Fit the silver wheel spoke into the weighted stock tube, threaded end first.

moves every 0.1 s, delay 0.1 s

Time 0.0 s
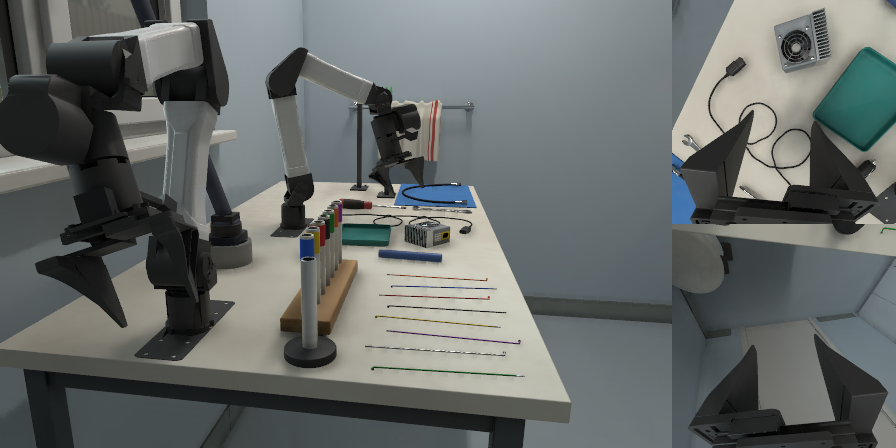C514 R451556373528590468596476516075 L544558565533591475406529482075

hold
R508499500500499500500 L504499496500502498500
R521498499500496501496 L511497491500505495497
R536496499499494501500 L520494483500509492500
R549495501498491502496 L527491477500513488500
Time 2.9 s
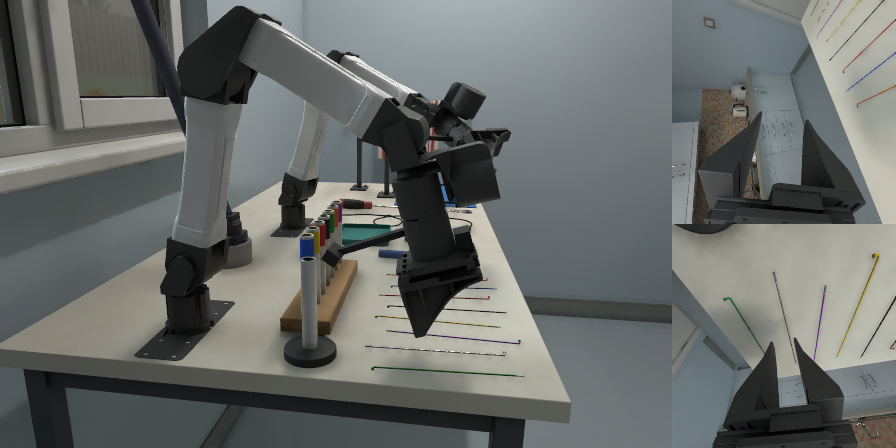C514 R527576404530595495514500599026 L565534479538535414494593535055

R501502501 L500499499
R504510503
R507518505
R507521505
R504518503
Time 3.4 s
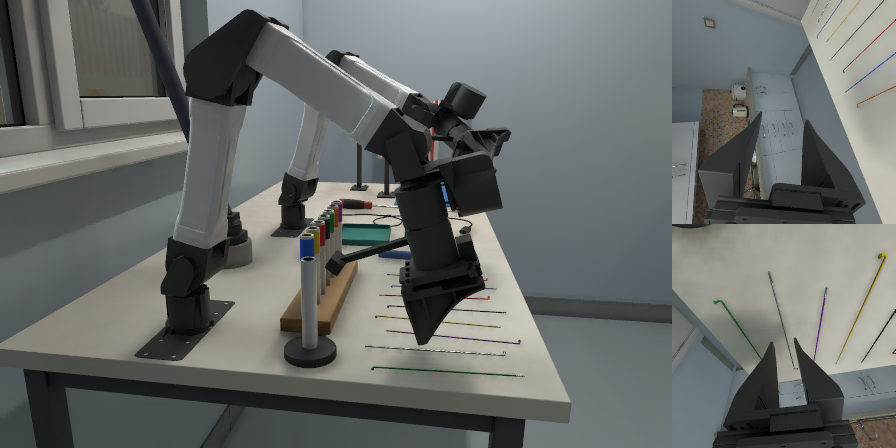C514 R529580406530595496513500599026 L565534479538534414494593535055

R502515501
R501513500500500500500
hold
hold
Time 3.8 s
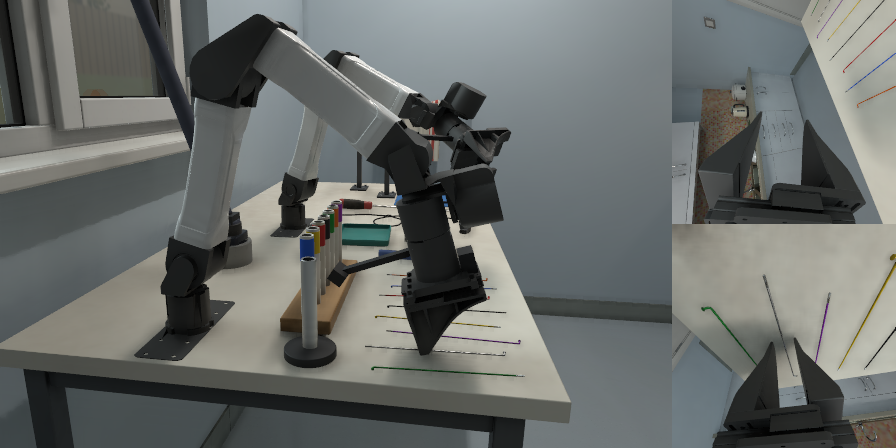C514 R529584406530595496513500599026 L565534479538534414494593535055

R502509500500500500474
hold
R502509502
R499500501500500500509 L500500500500500500500
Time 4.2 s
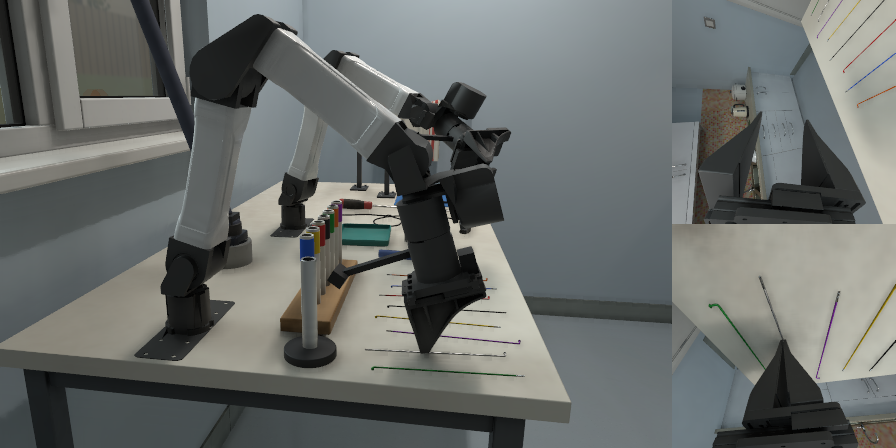C514 R529584404530595493513503599001 L565534479538534414494593535055

R499500501
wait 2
R499502500
hold
R499504500
R498506500500500501490
hold
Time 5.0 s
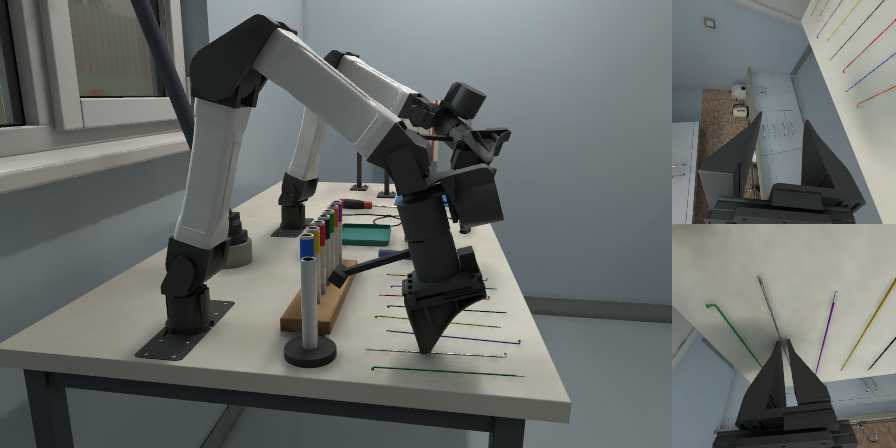C514 R529583405530595493513503599010 L565534479538534414494593535055

hold
hold
R499503501 L499500498
R499495501 L496498491499503498500
R498484501 L493495483498506495497
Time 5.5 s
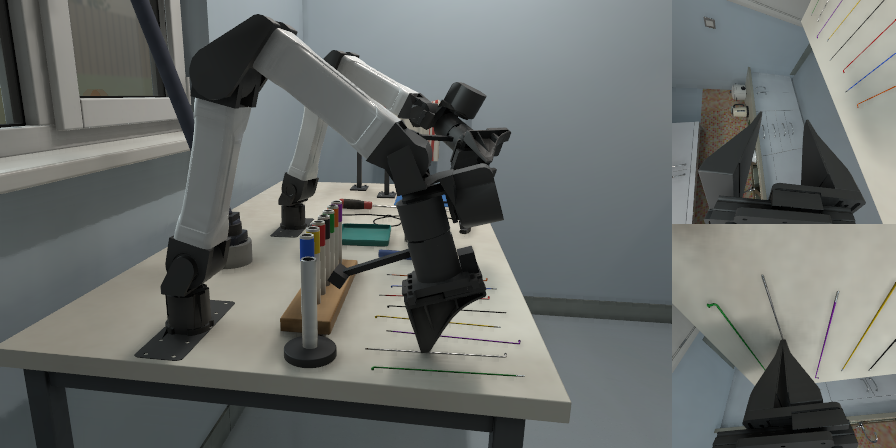C514 R529583404530595493513503599001 L565534478538534414495593535055

R499468502501500500500 L488493473496509492500
R501456503500499498500 L484492467495511490500
R500448505500498496500 L480491465494512489500
R498444508501497495500 L478491465494512489500
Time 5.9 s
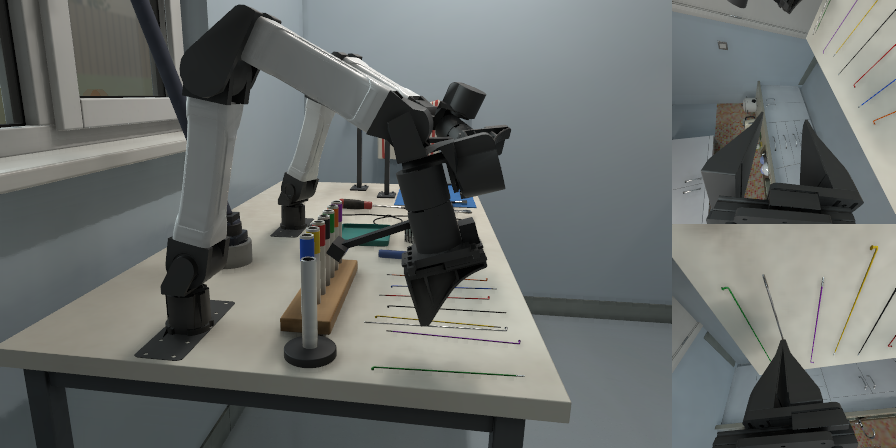C514 R529571405531595493512503599001 L560531468531527409507595531052

R498442515501496492500 L476491465494512490500
R497444522501495490500 L475492466494512490496
R495449529501493487500 L473492467493512489500
R492456534501492484500 L472493468493512489500
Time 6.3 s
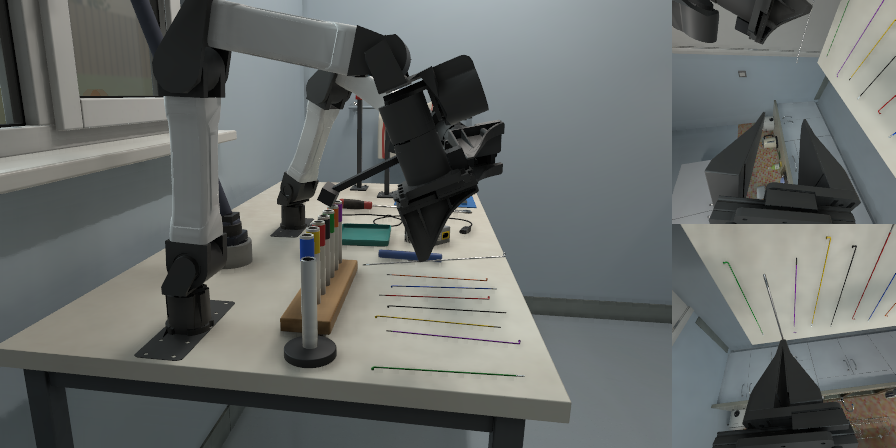C514 R529550411541591496507501600000 L551528455520517403524595521048

R488465537501491482500 L470493469493512490500
R485475535501491482500 L469492470493511490500
R486483527501492484500 L472493475494510491500
R489487518501494488500 L478495481495508493497
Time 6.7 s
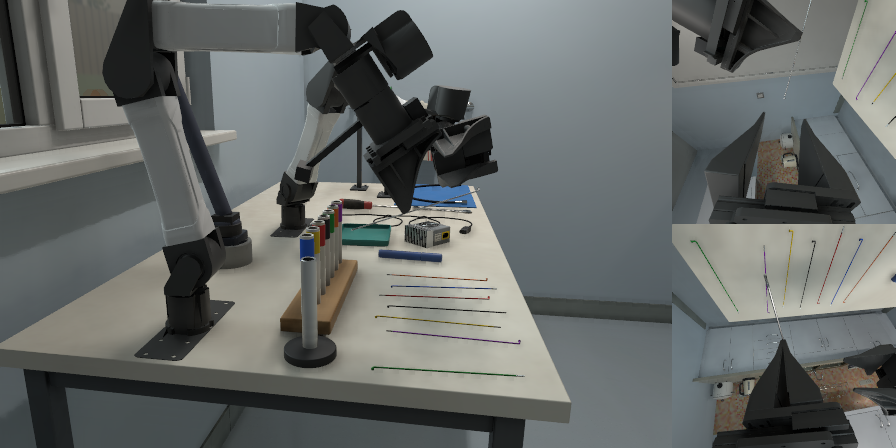C514 R524538424560580502496500600000 L541526444507506400538592509048

R494492510501497493500 L486497489497505496497
hold
hold
hold
